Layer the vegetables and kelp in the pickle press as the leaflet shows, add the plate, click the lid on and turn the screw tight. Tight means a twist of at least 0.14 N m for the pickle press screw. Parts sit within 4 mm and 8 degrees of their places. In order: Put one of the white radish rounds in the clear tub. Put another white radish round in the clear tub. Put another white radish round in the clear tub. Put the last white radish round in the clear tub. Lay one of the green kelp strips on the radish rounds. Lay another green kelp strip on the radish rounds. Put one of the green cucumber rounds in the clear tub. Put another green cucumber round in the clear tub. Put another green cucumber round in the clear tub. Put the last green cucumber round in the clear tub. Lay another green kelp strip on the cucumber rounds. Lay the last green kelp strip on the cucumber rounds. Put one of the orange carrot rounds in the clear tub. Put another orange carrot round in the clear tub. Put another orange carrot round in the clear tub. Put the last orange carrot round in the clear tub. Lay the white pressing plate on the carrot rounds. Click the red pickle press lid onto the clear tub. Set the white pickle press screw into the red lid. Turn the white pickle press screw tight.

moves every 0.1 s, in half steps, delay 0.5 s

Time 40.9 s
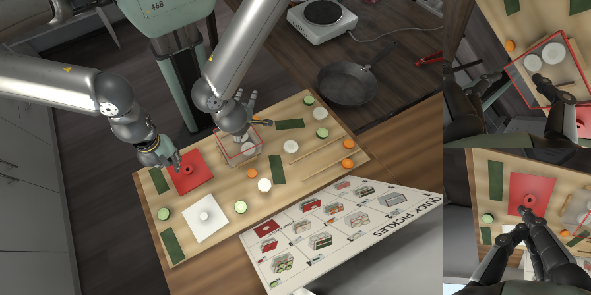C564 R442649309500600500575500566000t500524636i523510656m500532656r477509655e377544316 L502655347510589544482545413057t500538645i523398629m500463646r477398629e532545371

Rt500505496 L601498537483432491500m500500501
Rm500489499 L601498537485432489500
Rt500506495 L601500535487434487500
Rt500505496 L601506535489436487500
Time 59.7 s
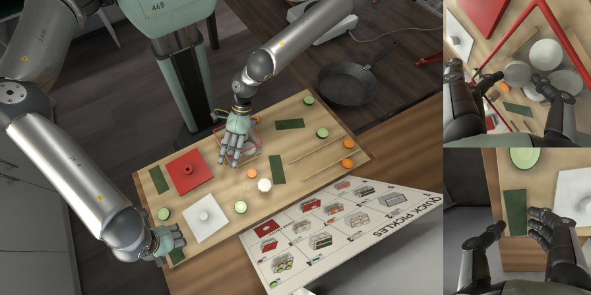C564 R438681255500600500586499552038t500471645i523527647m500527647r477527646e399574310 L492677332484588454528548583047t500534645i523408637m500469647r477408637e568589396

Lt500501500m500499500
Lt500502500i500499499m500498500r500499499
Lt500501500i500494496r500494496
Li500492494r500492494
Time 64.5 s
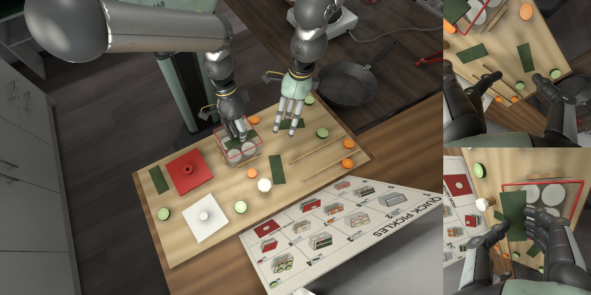C564 R495655335519591463460542581023t500479645i523520647m500520646r477520647e438546324 L537649354500600500532500595052t500536645i523398629m500466647r477398629e576547409

R494498500 L494498500
hold
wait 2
R498510502498500500500
R498522504
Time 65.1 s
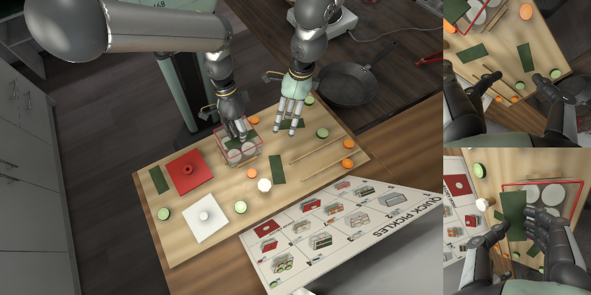C564 R495655335519591463460542581023t500479645i523520647m500520646r477520647e438546324 L536649354500600500532500595052t500536645i523398629m500466647r477398629e576547409

R498542504
R498560502e520542502
R498568502
R498564502500500500500
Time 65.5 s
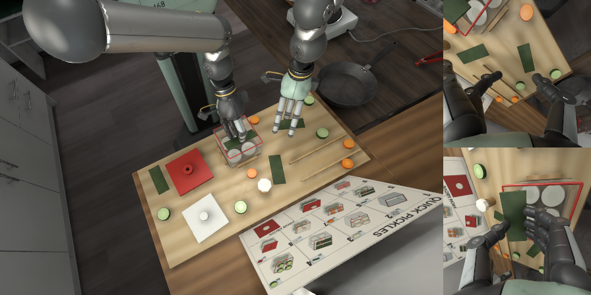C564 R495655335519591462460542581023t500479645i523520647m500520646r477520647e438546324 L536649354500600500532500595052t500536645i523398629m500466647r477398629e576547408

R496548502
R498530502m500498500
R498512502t500502499i500499500m500499500r500499500
Rt500499500i500501500m500502500r500502500
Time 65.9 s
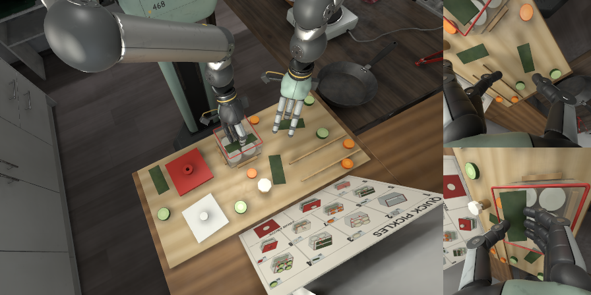C564 R495666335519590462459543581023t500479645i523520647m500520646r477520647e442555324 L536649354500600500532500595052t500536645i523398629m500466647r477398629e576547409

Rt500497500i500503500m500503500r500503500
Rt500496500i500504500m500503500
Rt500497500i500503500
hold
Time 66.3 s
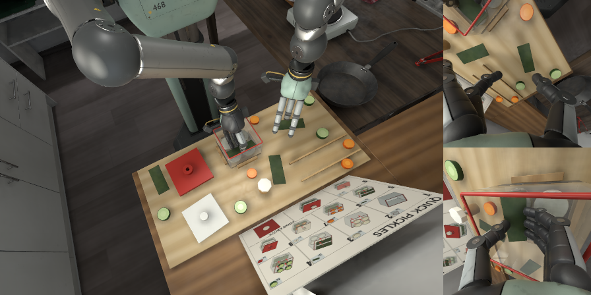C564 R495676335519591462459542581023t500479645i523520647m500520647r477520647e444561324 L536649354500600500532500595052t500536645i523398629m500466647r477398629e576547409

hold
hold
hold
R498486502 L507498513500496500500
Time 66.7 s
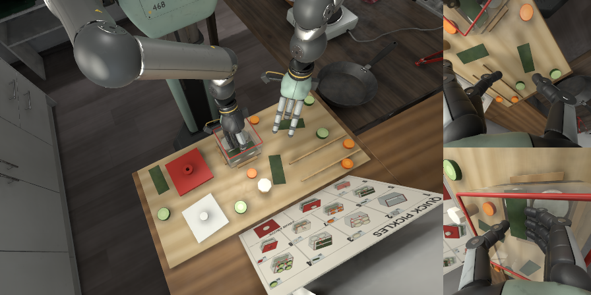C564 R495676335519591462459542581028t500476645i523522647m500522647r477522647e444561324 L536649354500600500532500595052t500536645i523398629m500466647r477398629e576547409

R498468500t500499500i500501500m500501500r500501500 L520498526500492500500
R498442500t500496500i500504500m500504500r500504500 L540498548498488500500
R502420500500496502500 L557500567498484500500e537508583
R515414491506482504500 L566506578498480502500e538512599
R530422480511466507500 L568516580498478500500
R545448468517448511500e451464486 L564534574498480500500
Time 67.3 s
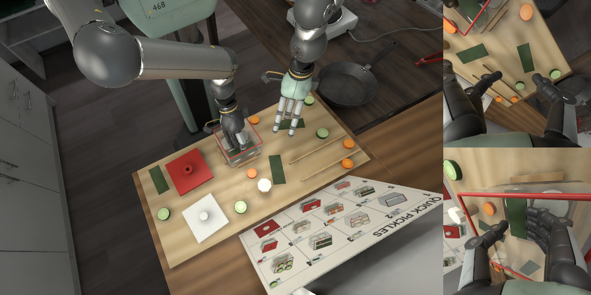C564 R495674335519591462459542581029t500475645i523523647m500523647r477523647e443558324 L538649356500600500530500595052t500536645i523398629m500466647r477398629e578548412

R556474458519432516500e474484494 L557554565498482500500
R564490455518426520500 L549570556500484500500
R568502455516424523500 L540574546500488500500e508552547
R568526459512424525500 L526558530498492500500
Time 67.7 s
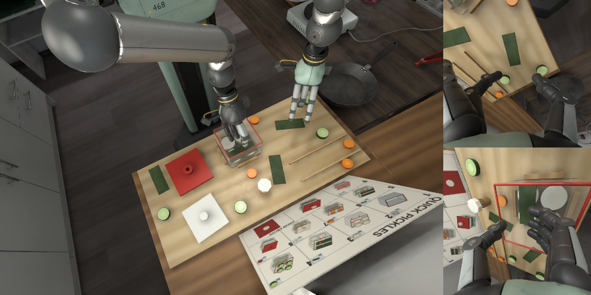C564 R498657334520592466451539578036t500472645i523527647m500526647r477526647e435546322 L551650370499600498517502598052t500536645i523398629m500466647r477398629e586551433

R565546461508426525500 L511538517
R553562470504440518500e602578557 L500518504
R538566477501454514500e580596549 L496504500
R519554486499472508500e553578537
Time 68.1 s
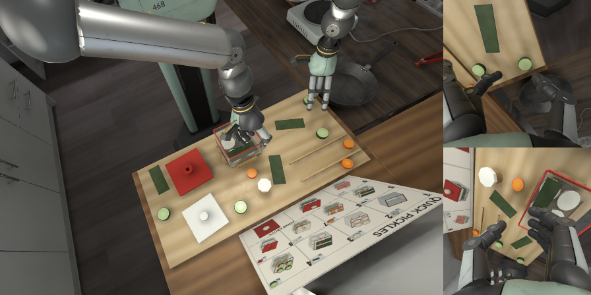C564 R510652325518598489415521548037t500472645i523527647m500527647r477526647e437544323 L563663384499600497504503600052t500536645i523398629m500466647r477398629e589562449

R506532495e526542522
R498514500498498500500e509528507
R498504502
hold
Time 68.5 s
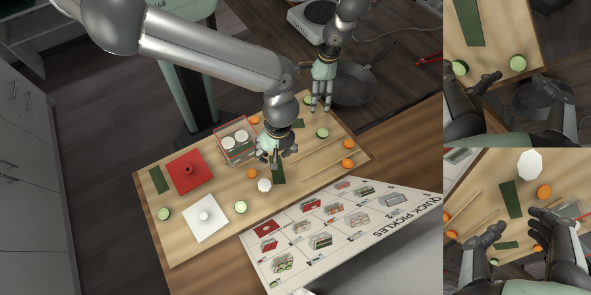C564 R524664317503600500400503501037t500472645i523527647m500527647r477526647e457559335 L566671387499600496502504600052t500536645i523398629m500466647r477398629e590565451

hold
hold
hold
R496508498500498500500
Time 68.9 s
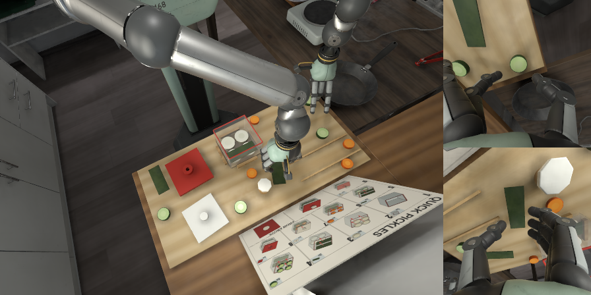C564 R526670316500600500400500493037t500472645i523527647m500527647r477526647e460565337 L566671387499600496502504600052t500536645i523398629m500466647r477398629e589565451

R498522496
R498540500e511552511
R498552502500500498500e507568511
R496546502e507556513
R494528500e507536513
